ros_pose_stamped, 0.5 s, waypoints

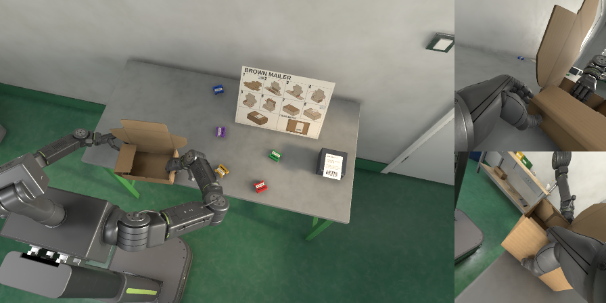R 422 -135 800, -2 15 -99, -16 97 16, 4, tips 14 30 103, 18 47 105, 4 47 104, -10 47 102, -23 47 92. L 483 120 841, -33 -82 -46, -92 40 -5, 31, tips 12 -17 104, 17 -61 105, 4 -59 105, -11 -54 102, -23 -56 92. Base. Camera -38 -548 2237, 39 12 -91, 24 -97 -3
right_pose: {position: {x: 0.4224, y: -0.1348, z: 0.7997}, orientation: {x: 0.080, y: -0.994, z: -0.078, w: 0.004}}
right_gripper: {position: 0.0037}
right_thumb: {thumb_x: 0.0143, thumb_y: 0.0304, thumb_z: 0.1029}
right_index: {index_x: 0.0180, index_y: 0.0466, index_z: 0.1046}
right_middle: {middle_x: 0.0035, middle_y: 0.0469, middle_z: 0.1039}
right_ring: {ring_x: -0.0103, ring_y: 0.0466, ring_z: 0.1016}
right_little: {little_x: -0.0233, little_y: 0.0467, little_z: 0.0918}
left_pose: {position: {x: 0.4830, y: 0.1198, z: 0.8406}, orientation: {x: 0.459, y: -0.722, z: 0.302, w: 0.421}}
left_gripper: {position: 0.0308}
left_thumb: {thumb_x: 0.0117, thumb_y: -0.0168, thumb_z: 0.1037}
left_index: {index_x: 0.0175, index_y: -0.0614, index_z: 0.1055}
left_middle: {middle_x: 0.0036, middle_y: -0.0590, middle_z: 0.1051}
left_ring: {ring_x: -0.0108, ring_y: -0.0543, ring_z: 0.1022}
left_little: {little_x: -0.0233, little_y: -0.0559, little_z: 0.0921}
base: {forward: 0.0000, left: 0.0000, turn_left: 0.000}

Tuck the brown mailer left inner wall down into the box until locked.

right_pose: {position: {x: 0.4285, y: -0.1358, z: 0.7977}, orientation: {x: 0.073, y: -0.995, z: -0.073, w: 0.006}}
right_gripper: {position: 0.0000}
right_thumb: {thumb_x: 0.0159, thumb_y: 0.0519, thumb_z: 0.0933}
right_index: {index_x: 0.0169, index_y: 0.0354, index_z: 0.0998}
right_middle: {middle_x: 0.0038, middle_y: 0.0429, middle_z: 0.1026}
right_ring: {ring_x: -0.0100, ring_y: 0.0437, ring_z: 0.1005}
right_little: {little_x: -0.0226, little_y: 0.0445, little_z: 0.0910}
left_pose: {position: {x: 0.4824, y: 0.1634, z: 0.8477}, orientation: {x: 0.427, y: -0.760, z: 0.300, w: 0.388}}
left_gripper: {position: 0.0518}
left_thumb: {thumb_x: 0.0127, thumb_y: -0.0072, thumb_z: 0.1047}
left_index: {index_x: 0.0175, index_y: -0.0718, index_z: 0.1055}
left_middle: {middle_x: 0.0036, middle_y: -0.0718, middle_z: 0.1051}
left_ring: {ring_x: -0.0108, ring_y: -0.0703, ring_z: 0.1023}
left_little: {little_x: -0.0233, little_y: -0.0729, little_z: 0.0921}
base: {forward: 0.0001, left: 0.0000, turn_left: 0.000}
